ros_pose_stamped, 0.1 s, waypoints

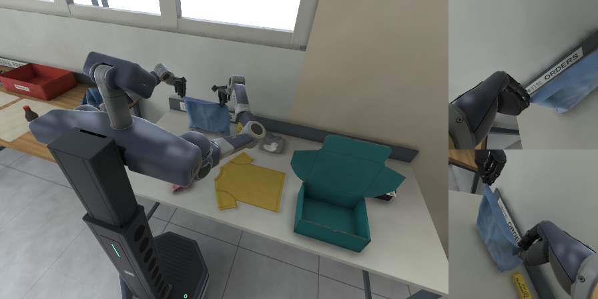R 690 -101 251, 12 10 -99, 76 63 15, 0, tips 15 40 123, 21 54 125, 4 56 124, -13 52 122, -28 53 109. L 689 152 249, 14 -1 -99, -99 6 -14, 0, tips 15 -39 124, 22 -51 126, 4 -45 124, -13 -47 122, -28 -49 109. Base. Camera -417 -473 923, 72 22 -66, 33 -94 4
right_pose: {position: {x: 0.6901, y: -0.1010, z: 0.2512}, orientation: {x: 0.422, y: 0.903, z: 0.068, w: 0.032}}
right_gripper: {position: 0.0002}
right_thumb: {thumb_x: 0.0154, thumb_y: 0.0396, thumb_z: 0.1226}
right_index: {index_x: 0.0207, index_y: 0.0539, index_z: 0.1245}
right_middle: {middle_x: 0.0040, middle_y: 0.0557, middle_z: 0.1244}
right_ring: {ring_x: -0.0126, ring_y: 0.0518, ring_z: 0.1215}
right_little: {little_x: -0.0276, little_y: 0.0531, little_z: 0.1094}
left_pose: {position: {x: 0.6891, y: 0.1518, z: 0.2490}, orientation: {x: -0.685, y: 0.725, z: -0.053, w: 0.049}}
left_gripper: {position: 0.0000}
left_thumb: {thumb_x: 0.0151, thumb_y: -0.0389, thumb_z: 0.1241}
left_index: {index_x: 0.0220, index_y: -0.0510, index_z: 0.1257}
left_middle: {middle_x: 0.0041, middle_y: -0.0454, middle_z: 0.1241}
left_ring: {ring_x: -0.0126, ring_y: -0.0469, ring_z: 0.1217}
left_little: {little_x: -0.0280, little_y: -0.0491, little_z: 0.1095}
base: {forward: 0.0000, left: 0.0000, turn_left: 0.000}

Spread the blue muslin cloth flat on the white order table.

right_pose: {position: {x: 0.6684, y: -0.1015, z: 0.2226}, orientation: {x: 0.439, y: 0.892, z: 0.092, w: 0.045}}
right_gripper: {position: 0.0000}
right_thumb: {thumb_x: 0.0161, thumb_y: 0.0412, thumb_z: 0.1221}
right_index: {index_x: 0.0205, index_y: 0.0512, index_z: 0.1236}
right_middle: {middle_x: 0.0040, middle_y: 0.0563, middle_z: 0.1243}
right_ring: {ring_x: -0.0126, ring_y: 0.0517, ring_z: 0.1216}
right_little: {little_x: -0.0275, little_y: 0.0540, little_z: 0.1095}
left_pose: {position: {x: 0.6668, y: 0.1521, z: 0.2208}, orientation: {x: -0.670, y: 0.736, z: -0.073, w: 0.063}}
left_thumb: {thumb_x: 0.0162, thumb_y: -0.0470, thumb_z: 0.1216}
left_index: {index_x: 0.0207, index_y: -0.0441, index_z: 0.1234}
left_middle: {middle_x: 0.0042, middle_y: -0.0448, middle_z: 0.1237}
left_ring: {ring_x: -0.0126, ring_y: -0.0476, ring_z: 0.1217}
left_little: {little_x: -0.0277, little_y: -0.0500, little_z: 0.1095}
base: {forward: 0.0007, left: -0.0002, turn_left: 0.000}
